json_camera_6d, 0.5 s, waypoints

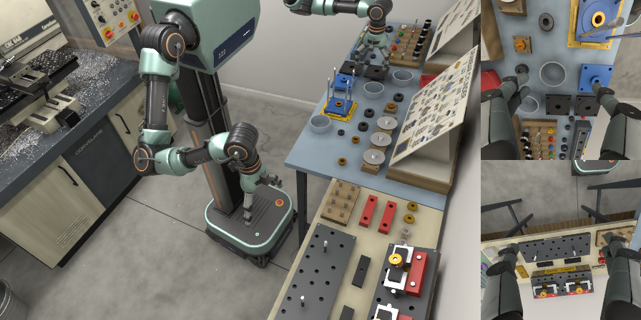R 63 117 923, 26 68 69, 56 -68 46, 126, tips 0 -75 146, 12 74 147, -12 74 147. L 556 -409 1395, 15 66 74, -86 -28 42, 97, tips 0 58 146, 12 -57 147, -12 -57 147. Base. Camera 1866, -15 -66 -74
{"right": {"position": [0.063, 0.117, 0.923], "rotation": [-0.785, -0.271, 0.558, 0.565, -0.684, 0.463], "gripper": 0.126, "thumb": [0.000, -0.075, 0.146], "index": [0.012, 0.074, 0.147], "middle": [-0.012, 0.074, 0.147]}, "left": {"position": [0.556, -0.409, 1.395], "rotation": [-0.484, 0.699, -0.527, -0.862, -0.279, 0.422], "gripper": 0.097, "thumb": [0.000, 0.058, 0.146], "index": [0.012, -0.057, 0.147], "middle": [-0.012, -0.057, 0.147]}, "base": [0.000, 0.000, 0.000]}

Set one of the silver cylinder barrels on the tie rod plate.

{"right": {"position": [0.063, 0.117, 0.923], "rotation": [-0.785, -0.271, 0.557, 0.565, -0.683, 0.463], "gripper": 0.126, "thumb": [0.000, -0.075, 0.146], "index": [0.012, 0.074, 0.147], "middle": [-0.012, 0.074, 0.147]}, "left": {"position": [0.609, -0.353, 1.485], "rotation": [-0.491, 0.696, -0.523, -0.858, -0.286, 0.426], "gripper": 0.098, "thumb": [0.000, 0.058, 0.145], "index": [0.012, -0.057, 0.147], "middle": [-0.012, -0.057, 0.147]}, "base": [0.000, 0.000, 0.000]}
